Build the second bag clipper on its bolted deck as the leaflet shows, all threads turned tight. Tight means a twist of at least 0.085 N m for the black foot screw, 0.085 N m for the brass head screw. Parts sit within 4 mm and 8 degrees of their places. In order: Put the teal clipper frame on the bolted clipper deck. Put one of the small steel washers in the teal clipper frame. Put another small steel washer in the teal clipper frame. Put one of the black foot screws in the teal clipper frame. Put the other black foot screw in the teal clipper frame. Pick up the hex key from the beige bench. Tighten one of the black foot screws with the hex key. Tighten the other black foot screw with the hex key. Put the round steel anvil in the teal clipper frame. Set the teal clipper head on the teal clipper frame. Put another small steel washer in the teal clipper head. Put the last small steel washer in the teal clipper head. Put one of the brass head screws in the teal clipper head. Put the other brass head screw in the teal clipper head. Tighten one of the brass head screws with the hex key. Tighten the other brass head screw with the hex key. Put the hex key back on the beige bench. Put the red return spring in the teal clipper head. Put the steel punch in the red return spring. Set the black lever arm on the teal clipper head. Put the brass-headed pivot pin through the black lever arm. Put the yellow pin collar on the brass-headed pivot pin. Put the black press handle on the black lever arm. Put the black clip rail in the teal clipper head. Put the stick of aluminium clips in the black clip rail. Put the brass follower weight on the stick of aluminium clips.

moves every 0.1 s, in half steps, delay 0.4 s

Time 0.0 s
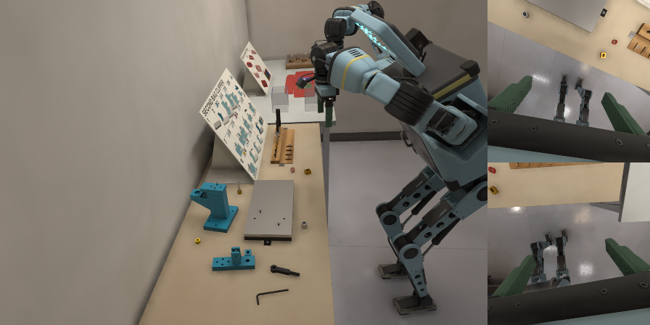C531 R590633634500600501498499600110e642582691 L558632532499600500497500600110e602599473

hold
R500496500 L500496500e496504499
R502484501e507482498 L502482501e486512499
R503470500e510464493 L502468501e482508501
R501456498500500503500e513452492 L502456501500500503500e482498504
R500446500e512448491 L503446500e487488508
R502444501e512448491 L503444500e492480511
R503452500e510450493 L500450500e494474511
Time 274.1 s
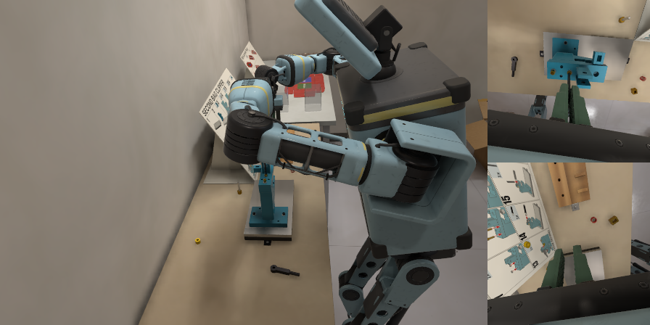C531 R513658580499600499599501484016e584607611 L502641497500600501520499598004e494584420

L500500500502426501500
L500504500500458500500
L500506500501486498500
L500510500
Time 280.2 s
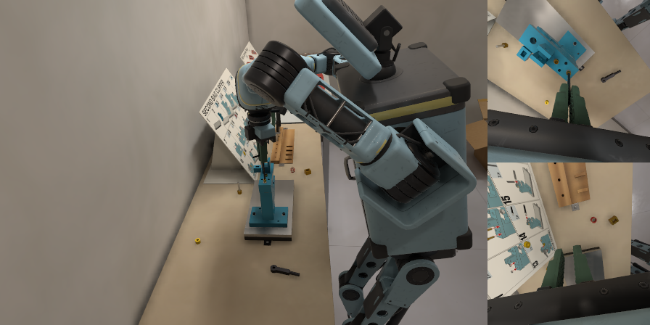C531 R513658580499600499599501484016e584607611 L501641489498600501536502407004e511553419

hold
L500502500500544500500
L500504500500590500500
L500504500500608500500e471530478
Re500496500 L500504500501608498500
L500504500500610500500
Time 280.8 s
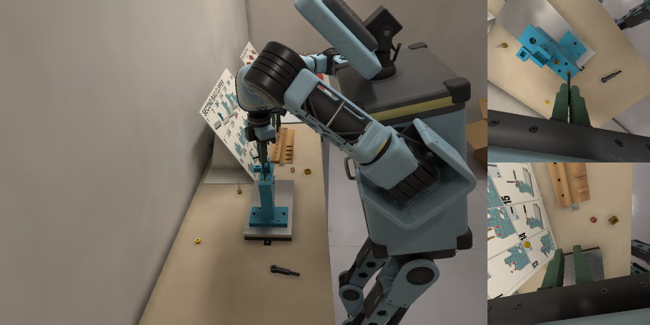C531 R513658580499600499599501484016e584607611 L501642489498600501536502407004e511553420

L500504500500610500500
L500504500501610498500
L500504500501608498500
L500504500501610498500e481532488
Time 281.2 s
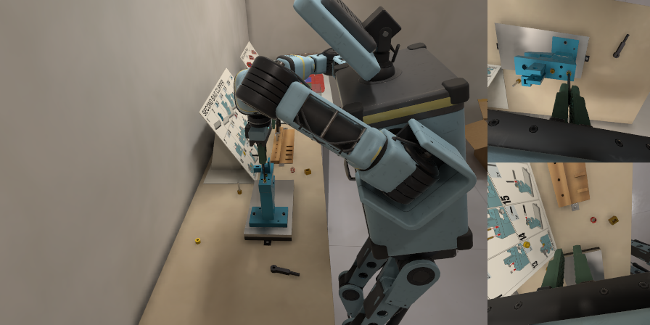C531 R513659580499600499599501484016e584608611 L501642489498600502476501403004e506559416

L500504500500608500500
L500504500500608500500
L500504500501610498500
L500504500501610498500e486530495
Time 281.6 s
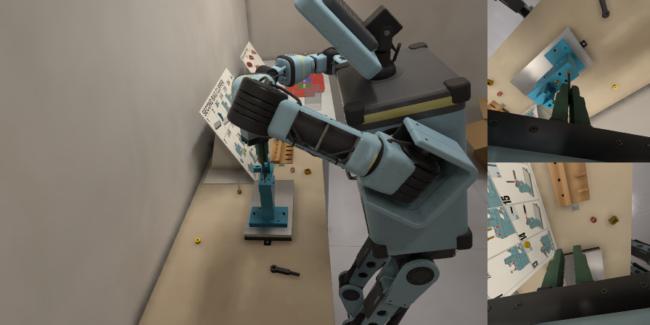C531 R513658580499600499599501484016e584607611 L501642489498600503413500451004e500567413

L500504500500608500500
L500504500500608500500
L500504500500608500500
L498504499501610498500e491524498
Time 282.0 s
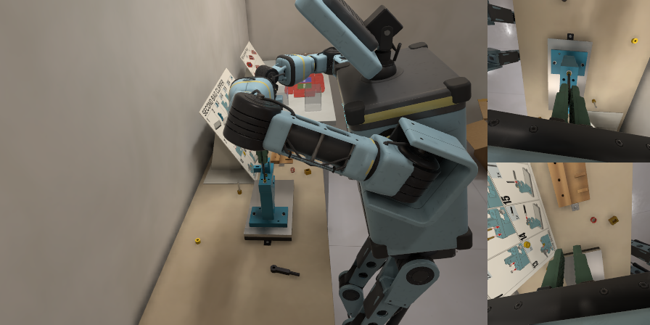C531 R513658580499600499599501484016e584607611 L501642489499600503405499530004e497573411

L498504499501610498500
L500504500500608500500
L500504500499608502500
L500504500500610500500e495518504
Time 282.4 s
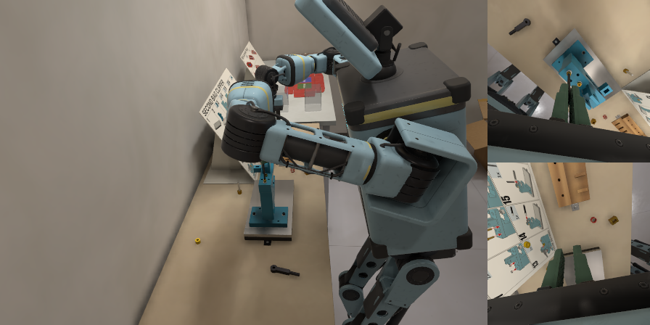C531 R513658580499600499599501484016e584607611 L501642489500600502456498590004e495579411

L498504499500606500500
L498504499500592500500
L498502499500570500500
L499496502500538500500
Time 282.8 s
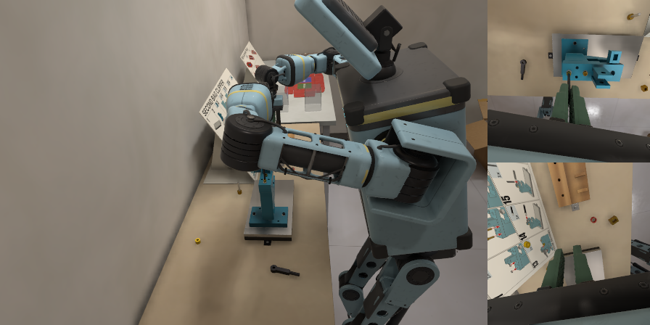C531 R513658580499600499599501484016e584607611 L501642488500600501544499590004e493584411

L500490500500506500500
L500488500500460500500
L500494500500418500500e506478499
L500500500500400500500
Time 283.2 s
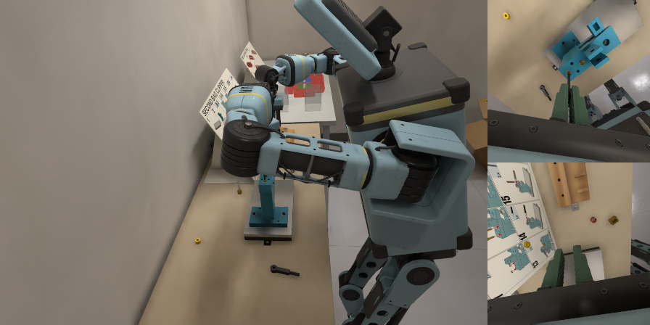C531 R513658580499600499599501484016e584607611 L501642488500600501590500543004e492587412

L500500500500398500500
L500500500501396498500
L498500499501396498500e507478498
L500500500500396500500
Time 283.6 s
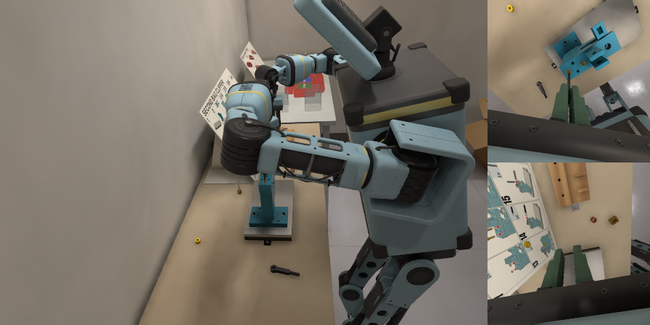C531 R513658580499600499599501484016e584607611 L501640488500600501582500557004e493585412

L500498500500396500500
L500500500500396500500
L500500500500396500500e510474500
L500500500498398499500
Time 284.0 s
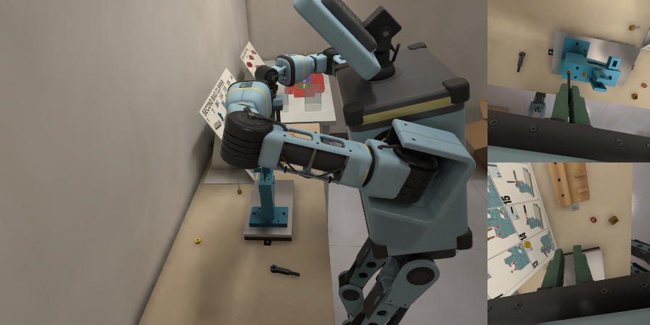C531 R513658580499600499599501484016e584607611 L501641488501600502510498599004e494581411

L499500502500396500500
L500500500501396498500e514468501
L500500500500396500500
L500500500500396500500
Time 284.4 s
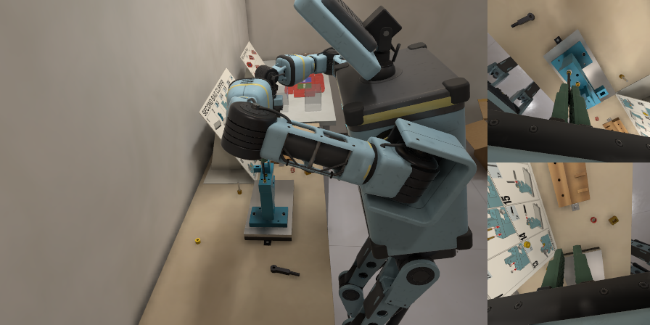C531 R513658580499600499599501484016e584607611 L501640488500600503438498578004e496576411

L500500500500396500500
L500498500500396500500
L500500500500396500500
L500500500500396500500e523466515
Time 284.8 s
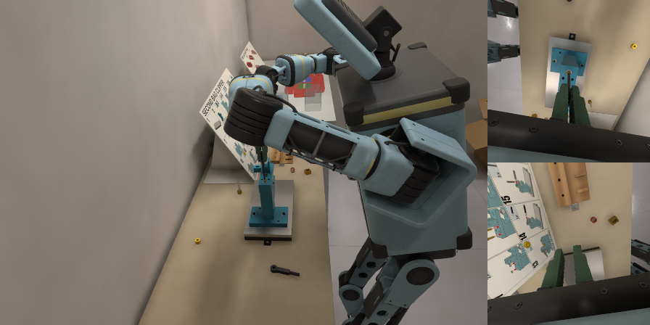C531 R513658580499600499599501484016e584607611 L501640489500600503401499512004e499569412

L500500500500396500500
L500500500500396500500
L500500500500396500500
L500498500500396500500
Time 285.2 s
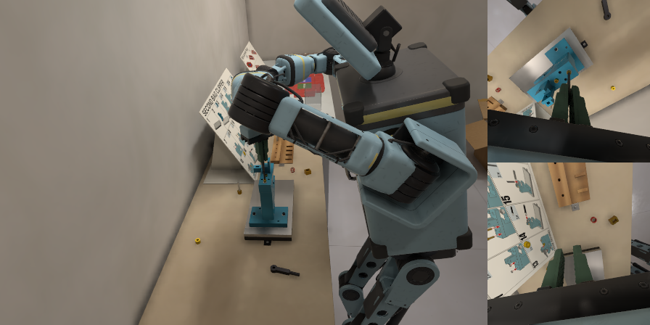C531 R513658580499600499599501484016e584607611 L501640489498600503420501439004e502563413

L500500500500396500500e535466524
L500500500498396499500
L500498500498400499500
L500498500500410500500
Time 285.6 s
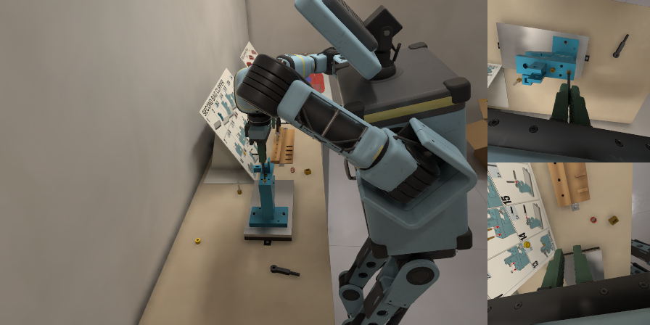C531 R513658580499600499599501484016e584607611 L501641489498600503476502403004e508556417

L500502500500426500500
L500504500500456500500
L500506500
L500508500
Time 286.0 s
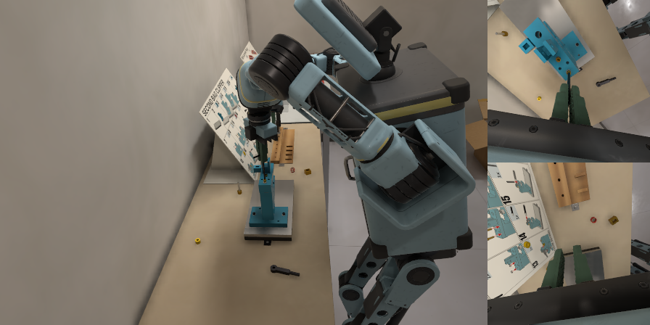C531 R513658580499600499599501484016e584607611 L501640489498600501558502419004e515549422

L500508500
L500506500
hold
hold
